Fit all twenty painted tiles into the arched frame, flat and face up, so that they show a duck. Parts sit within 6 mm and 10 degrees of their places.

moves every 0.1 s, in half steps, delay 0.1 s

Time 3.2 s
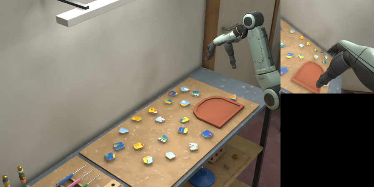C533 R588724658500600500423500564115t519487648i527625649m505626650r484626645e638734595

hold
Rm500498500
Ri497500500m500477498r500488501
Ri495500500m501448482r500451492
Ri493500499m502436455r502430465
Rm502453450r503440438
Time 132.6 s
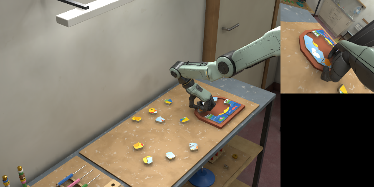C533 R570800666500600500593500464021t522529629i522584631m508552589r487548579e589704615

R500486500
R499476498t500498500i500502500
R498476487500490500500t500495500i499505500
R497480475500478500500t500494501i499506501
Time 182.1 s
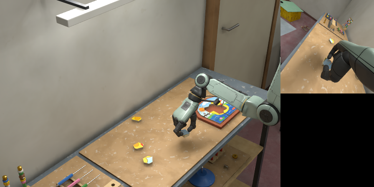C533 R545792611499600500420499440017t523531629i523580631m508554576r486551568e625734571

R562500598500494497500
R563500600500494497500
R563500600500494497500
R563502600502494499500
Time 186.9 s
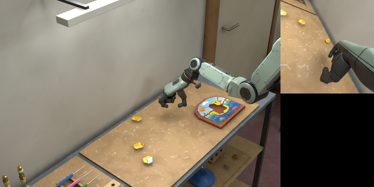C533 R530791660501600499400501505028t522524628i522590630m508552590r486548579e610725595

R404502489504546502500
R411504489503544500500
R413504491501542502500
R414504489501540502500
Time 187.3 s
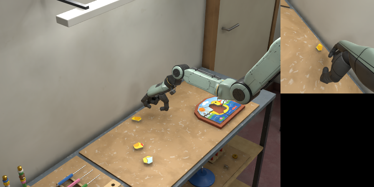C533 R508792657501600499408501540028t522524628i522590630m508552590r486548579e600723592

R423508491503536500500
R435514492503530500500
R457512494503520500500
R482506498
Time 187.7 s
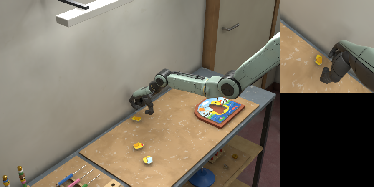C533 R492794655500600499423501563028t522524628i522590630m508552590r486548579e587715593

R498502501501502502500
hold
hold
hold
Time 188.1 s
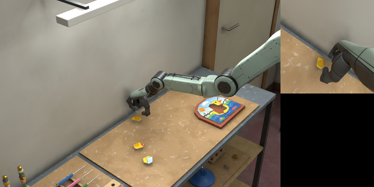C533 R489794655500600500425500566028t522524628i522590630m508552590r486548579e584714593

hold
R500502500
hold
hold
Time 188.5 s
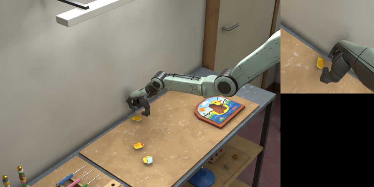C533 R489795655500600500425500566028t522524628i522590630m508552590r486548579e584714593

hold
R489508488
R481518479
R482522481500502500500
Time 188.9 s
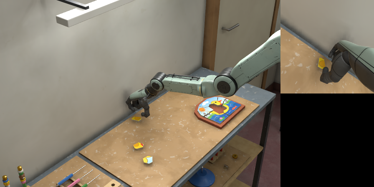C533 R488796653500600500425500566028t522524628i522590630m508552590r486548579e583713593

R489522488
R495522493
R500518500t500501500i500499500
R501512502t500505500i500495500
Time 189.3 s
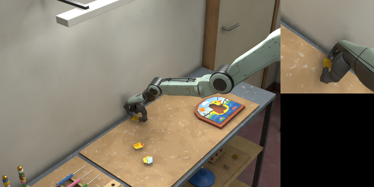C533 R486801651500600500426500567028t522524628i522590630m508552590r486548579e579710593

R500506500
Rt500504500i500496500
R500500500t500503500i500496500
Rt500499500i500499500
Ri500498500m500500499
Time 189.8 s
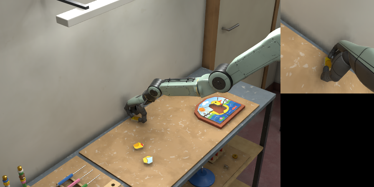C533 R486802651500600500426500567021t522528629i522585630m508552590r486548579e578709594

Rt501502499i501497499m500500497r500501497
Rt501504499i501495499m500499496r500500496
Rm500500496
Rt500506498i501494498m500500496r500500497
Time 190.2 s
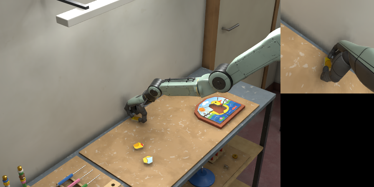C533 R486802651500600500426500567021t522528629i523584630m508552586r486548576e578709594

Ri501493498m500500496r500500497
Rm500500496r500501497
Rm500500496r500501497
Rm500500496r500501497
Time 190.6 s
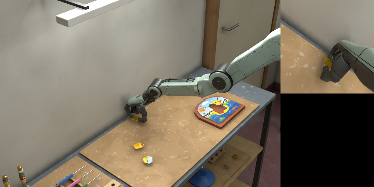C533 R486802651500600500426500567021t523528629i523584631m508552581r486549573e578709594

hold
Rm500501497r500501497
R500498500
R500492500
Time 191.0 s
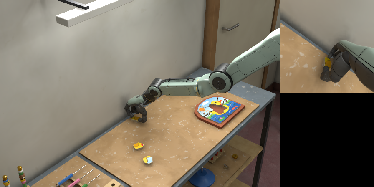C533 R486802651500600500426500567021t523528629i523584631m508553577r486550569e578709594

R500484500m500501499r500502499
R502474499
R513470501
R532470504502504499500
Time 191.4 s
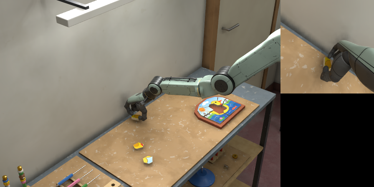C533 R486798651500600500426500567022t523528629i523584631m508554576r486552568e580712593

R555476505500508500500
R578482506500510500500
R596488511500510500500
R609494512499512498500
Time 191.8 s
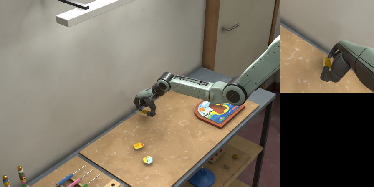C533 R500793653500600500430499571022t523528629i523584631m508554576r486552568e593721588

R618496512499514498500
R621498512500516500500
R622500514500516500500
R622502514500514497500
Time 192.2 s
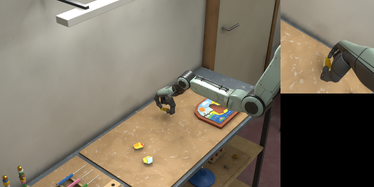C533 R525792655499600500438499578022t523528629i523584631m508554576r486552568e612730579

R621502512500514497500
R622504514499516498500
R622504514499516498500
R622502514500516497500
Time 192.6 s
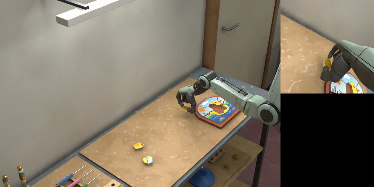C533 R552792658499600500447500585022t523528629i523584631m508554576r486552568e627735570

R622504514500516497500
R620506514499514498500
R616508511499514498500
R596510511500512497500
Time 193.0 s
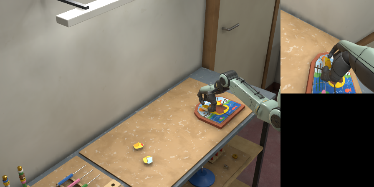C533 R579792661499600499457500590022t523528629i523584631m508554576r486552568e636736560

R569512508502508499500
R538508505502506499500
R514504502
hold
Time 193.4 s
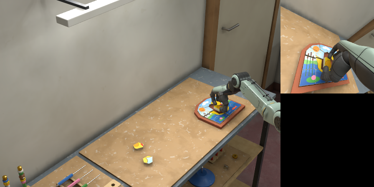C533 R592794662499600500462500593022t523528629i523584631m508554576r486552568e638736555

hold
R500506500500498497500
R502510499
R502512499500498500500
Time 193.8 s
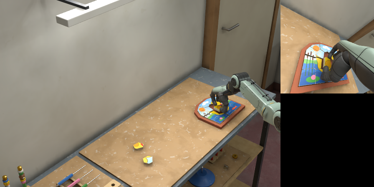C533 R592795662501600500461500592022t523528629i523584631m508554576r486552568e638736555

R500514500
R500514500
R500512500
R500510497
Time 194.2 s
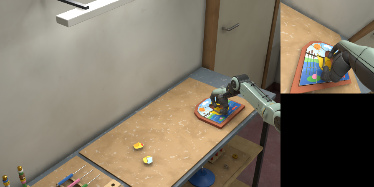C533 R592798662500600500461500592022t523528629i523584631m508554576r486552568e638736555

R499506496
R499504496
R500502497t500504499i501494498
Rt500501500i500498500
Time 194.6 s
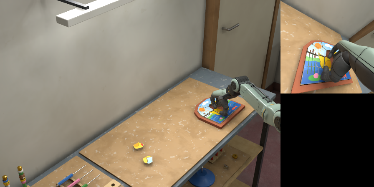C533 R592799661500600500461500592022t523528629i523584631m508554576r486552568e638736555

Rt500499500i500501500
hold
Rt500498500i500502500
Rt500497500i500503500m500499505r500498504
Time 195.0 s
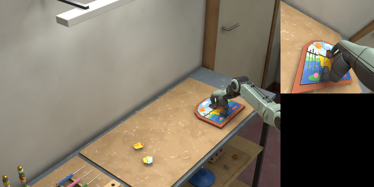C533 R592799661500600500461500592023t522527629i523585631m508554576r486552568e638736555

Rt500498500i499503500m500499507r500497508
Rm500500507r500497508
Rm500500507r500499506
Rm500500506r500499504
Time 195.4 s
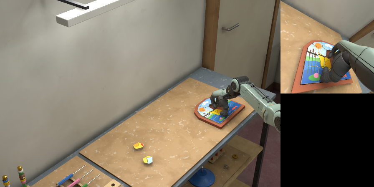C533 R592799661500600500461500592027t522525629i522588631m508553583r486549576e638736555

Rm500499505r500500503
hold
hold
R500486500r500500501
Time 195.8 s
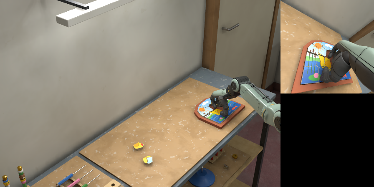C533 R592799661500600500461500592026t522525629i522588631m508552589r486549579e638736555

R498474497i500499500
R478470486t500501500
R456470472500498500500
R428476457500496500500
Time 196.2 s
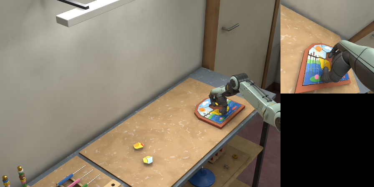C533 R589794659500600500461500592025t522525629i522587631m508552589r486549580e639736554

R408486445498496501500
R400492441498496501500
R400496438500496500500
R399498439500496500500
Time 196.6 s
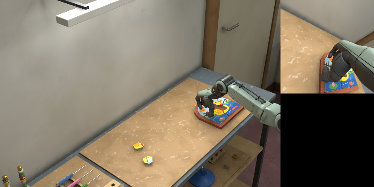C533 R569791647501600500458500591025t522526629i522587631m508552589r486549580e640736555

R399498439498496501500
R401500440497494502500
R399500439
R399500439498496501500
